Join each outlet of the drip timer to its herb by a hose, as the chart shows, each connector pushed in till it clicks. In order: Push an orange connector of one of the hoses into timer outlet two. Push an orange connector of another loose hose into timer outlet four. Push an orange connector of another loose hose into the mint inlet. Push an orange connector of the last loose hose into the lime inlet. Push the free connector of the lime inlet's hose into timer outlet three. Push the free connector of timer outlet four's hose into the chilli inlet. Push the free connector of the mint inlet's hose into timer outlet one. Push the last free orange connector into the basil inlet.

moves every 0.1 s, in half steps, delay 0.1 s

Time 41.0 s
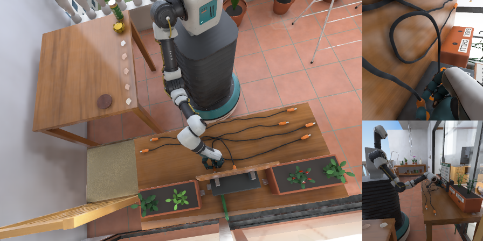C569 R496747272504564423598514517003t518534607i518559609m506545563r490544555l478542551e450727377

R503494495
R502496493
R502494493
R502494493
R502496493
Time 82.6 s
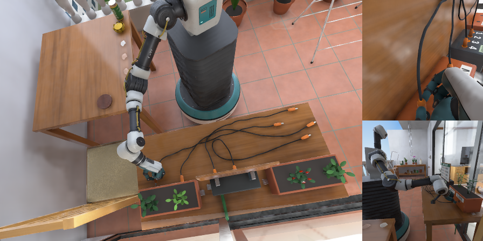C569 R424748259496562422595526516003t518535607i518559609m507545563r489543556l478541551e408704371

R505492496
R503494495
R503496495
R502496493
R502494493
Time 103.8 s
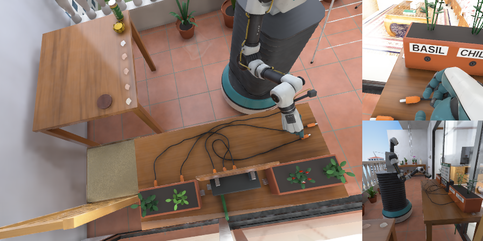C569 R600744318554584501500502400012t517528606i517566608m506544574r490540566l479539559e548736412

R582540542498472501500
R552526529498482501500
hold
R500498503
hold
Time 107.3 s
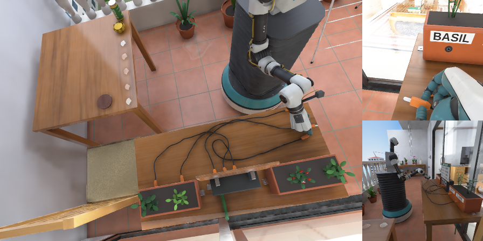C569 R610752320556583501495505400001t518535606i518559608m506544563r490542557l478541551e562738417

R481488487506538498500r499501499
R480488486506538498500
R480488486506538498500
R477488486505538496500
R471492491505538496500
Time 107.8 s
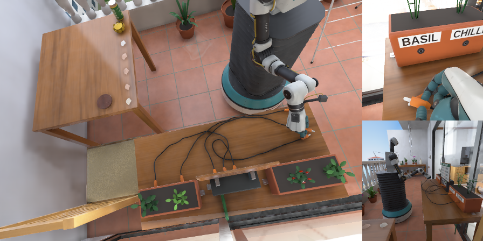C569 R604749315556581485461511409002t518535606i518559608m506545563r490543556l478542551e567737418

R465492493506536498500
R458494494506536498500
R452496494506538498500
R452498497506538498500
R449496497506538498500
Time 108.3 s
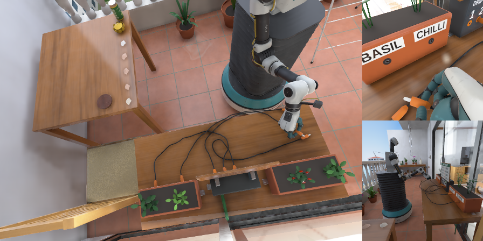C569 R593749312551581471432517428002t518535606i518559608m506545563r490543556l478542551e566737417

R449496497506536498500
R449496494505538496500
R451496487505538496500
R453498477506536498500
R454498460506534498500
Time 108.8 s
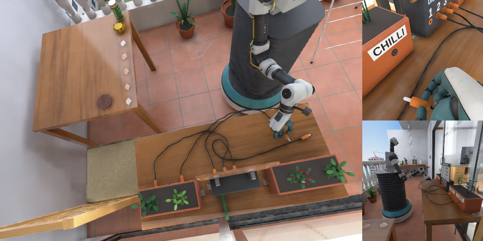C569 R579749309542581458413523457002t518535606i518559608m506545563r490543556l478542551e562736413

R460498445506534498500
R466496434504530499500
R478496432504522499500
R489496435502514499500
R497496445500510500500
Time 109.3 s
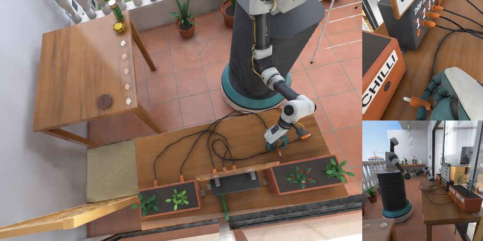C569 R569749290532582452405526482002t518535606i518559608m506545563r490543556l478542551e563726394

R499496469
R501496492
hold
hold
R501492502503500500500
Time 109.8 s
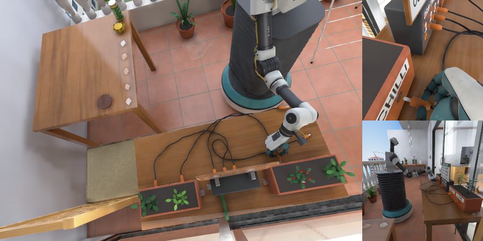C569 R569749286530582452405526484002t518535606i518559608m506545563r490543556l478542551e564723390

R503488497508500501500
R503488495
R503494495
R503496495
R502494493
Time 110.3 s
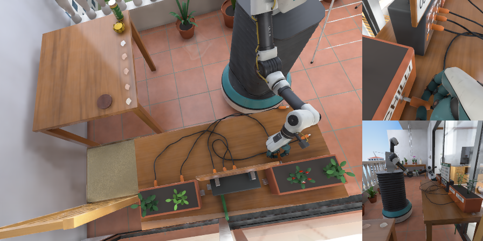C569 R570749284530584455405526485002t518535606i518559608m506545563r490543556l478542551e566721388

R502496493
R502496493
R503494495
hold
hold
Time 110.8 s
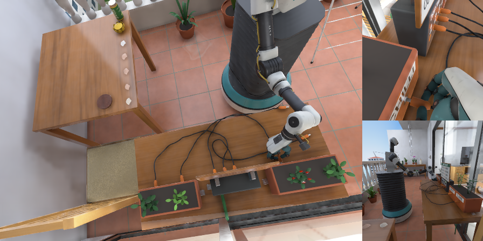C569 R570749283530584455405526486002t517535606i518559608m506545563r490543556l478542551e566720386

R505494490
R507492483
R508492482
R510490481
R511490479
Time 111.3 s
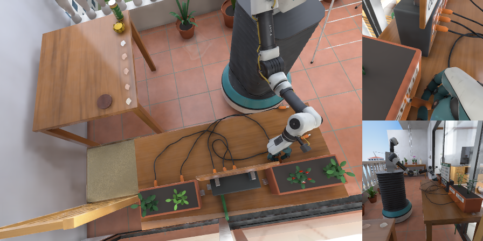C569 R570749281530584455404526486001t516536605i518559608m506545563r490543556l478542551e568717384

R511488477
R510488484
R508488482497498500500
R508488482
hold
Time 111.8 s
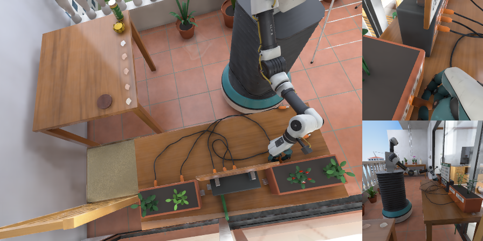C569 R571749280529585456404526487001t515536605i518559608m506545563r490543556l478542551e568716383

hold
R503492497t503513493i503484491
R498494507t501500500i500499500
R498494507t500498500i500502500
R500494506t499496501i499504500
Rt500493501i499507499m500499503r500499502l500499501
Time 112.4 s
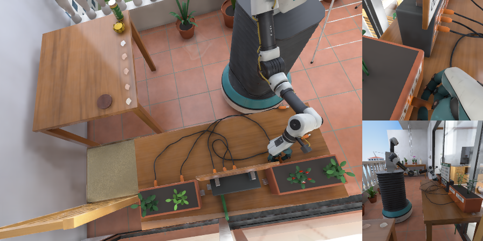C569 R571748280530584455405526486003t516535606i518561609m506545563r490543556l478542551e567718384

Rt501492502i499506499m500500506r501497503l501497503
Rt502496500i499503499m500500506r500498506l501498505
Rm500500506r500499504
Ri500499500m500499505r500500503
Ri500499500m500499504r500500502l500501503
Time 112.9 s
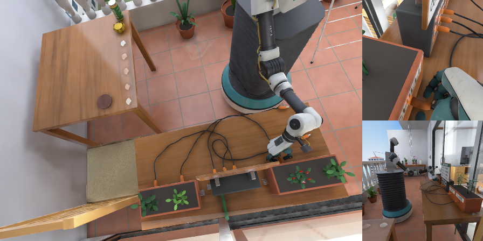C569 R570748281530584455405526485013t517527606i517567608m506544570r490540561l479539555e567718385

R499482508500498500500m500500503r500500502
R496460520498496501500r500500502
R499450533494490502500r500500502l500500501
R507458542491482505500r500500502
R514472549488474505500r500500502l500499501
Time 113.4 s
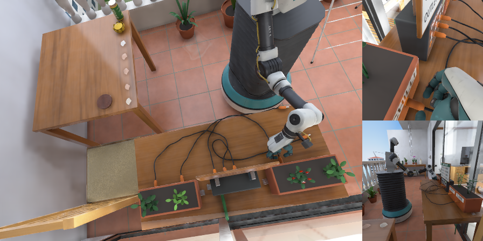C569 R570742284531583454405525482012t517528606i517566608m506544574r490540564l478540558e565720387

R518484554487468506500
R519490558485466508500
R517494559485466508500l501500501
R516498561484466506500
R514502562484466506500
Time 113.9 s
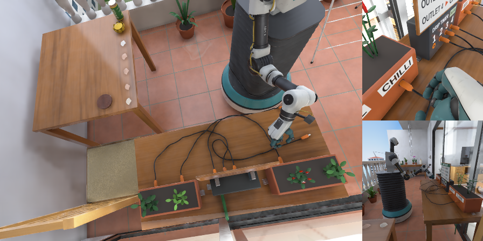C569 R575738300540580454414514450012t517528606i517566608m506544574r490540566l479539559e558734406

R513502563485466508500
R513502563487466506500
R514502562486466505500
R514502562484466506500
R514502562485466508500
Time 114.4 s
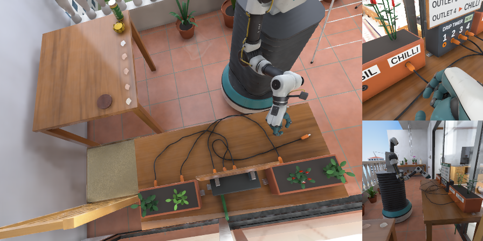C569 R578739314548577457431502427012t517528606i517566608m506544574r490540566l479539560e550739422

R514502562485466508500
R514502562484464506500
R513504563486466505500
R514508565486466505500
R516516566484466506500
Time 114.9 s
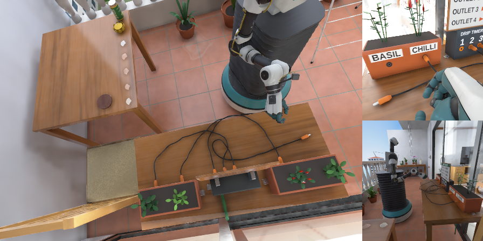C569 R581741331556574463458487410012t517528606i517566608m506544574r490540566l479539560e539740441

R517530568485466508500
R518546572487466506500
R513542558490474504500
R506520532
R502502509497496500500
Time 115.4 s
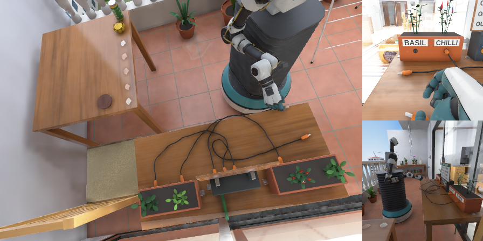C569 R585750349561574471486474405012t517528606i517566608m506544574r490540566l479539560e530736460

hold
R502500499
hold
R502506496501498502500
R501522489503496503500
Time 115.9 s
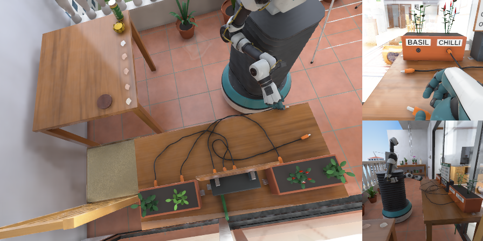C569 R586750350562573471488472405012t517528606i517566608m506544574r490540566l479539560e529735461

R501534486503494503500
R501538492
R502526499
R503510503
hold
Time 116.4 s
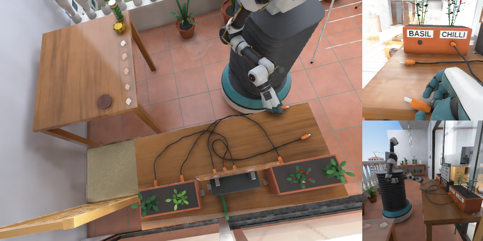C569 R586759347561575474491474404012t517528606i517566608m506544574r490540566l479539560e529736458

R501498502
Rt501505500i501495500
hold
Rt500504500i500495500
Rt500502500i500495500
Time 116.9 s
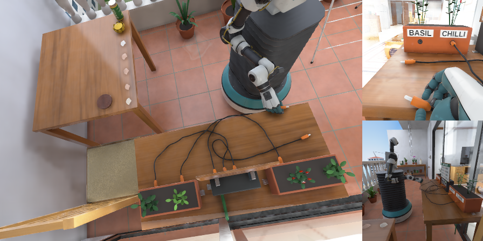C569 R586759348561575474491474404006t518532606i518562608m506544574r490540566l479539560e529736458

Ri501495500
Rt500498500i500499500
Rt501508495i502491494m500500499r500500499l500500499
Rt502519489i503483488m500500497r500500497l500500497
Rt503526483i505477482
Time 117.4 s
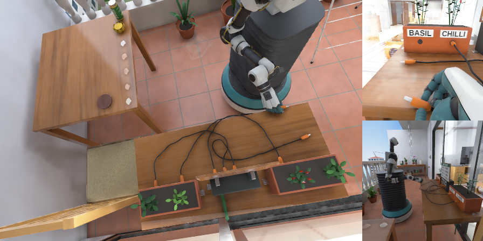C569 R586759348561575474491474404003t518533605i519558607m506544574r490540566l479539559e529736458

Rt504524485i505478484m500500497r500500497
Rt504525484i505476483m500500497r500500497l501501498
Rm500500497l501501498
Rm500500497r500500497l501501498
Ri506476482m500500497r500500497l500500498
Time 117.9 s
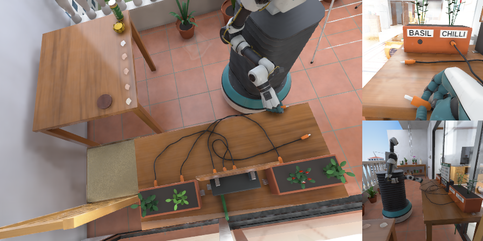C569 R586759348561575474491474404001t518535605i518558607m506544569r490540561l479540555e529736458

hold
Rm500500497r500501497l500500498
hold
R502500499
R503500497t504524483m500501498r499501499l500501499
hold
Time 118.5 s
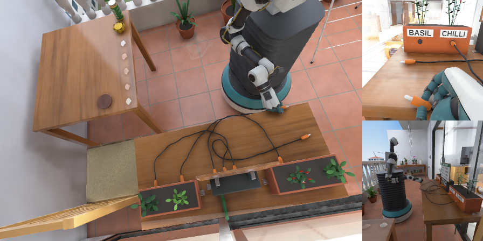C569 R586759347561575474491474404001t518535605i518558607m506544564r490541557l479540552e529736458

hold
Rt503524483r500501499l500501499
hold
hold
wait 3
R499480498500504500500
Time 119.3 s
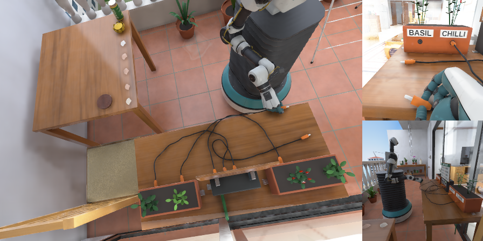C569 R586759347561575474491474404001t518535605i518558607m506545563r490542556l478542551e529736458

R493462495500508500500
R487456488503516500500
R483462480504524499500
R479464473506530500500
R475466466506534500500
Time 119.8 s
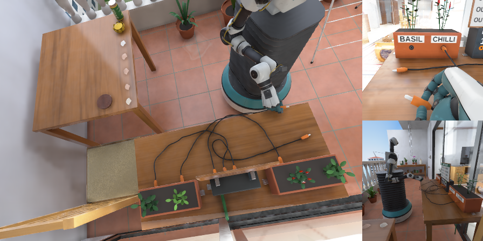C569 R583752344558575469480476405001t518535605i518558608m506545563r490542556l478542551e530736456

R473468463506538500500
R473470463506538500500
R470470463506538500500
R464472462506538500500
R454478463506540500500
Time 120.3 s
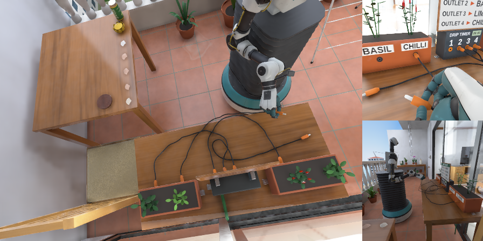C569 R575744334546577456450481415001t518535605i518558608m506545563r490542556l478542551e538740447

R446482462507540502500
R436490460507538502500
R429494461506538500500
R423496461507540499500
R425494460507538499500
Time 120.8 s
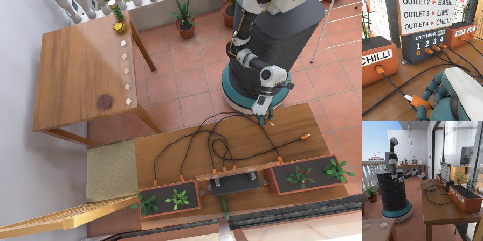C569 R558741323528580447423486437001t518535605i518558608m506545563r490542556l478542551e535739433

R428498457507536502500
R429502453507536502500
R439506442506532500500
R448508429503528500500
R457514418504524502500
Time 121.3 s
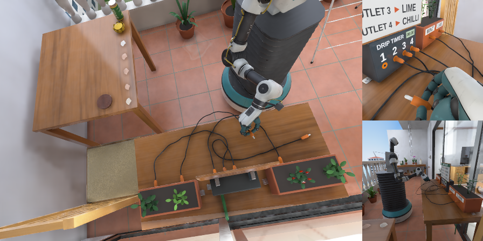C569 R538742309511583446407489465001t518535606i518558608m506545563r490542556l478542551e529733415

R465518414504520502500
R476518415503516500500
R484518421500512500500
R493516429500508500500
R501514443500504500500
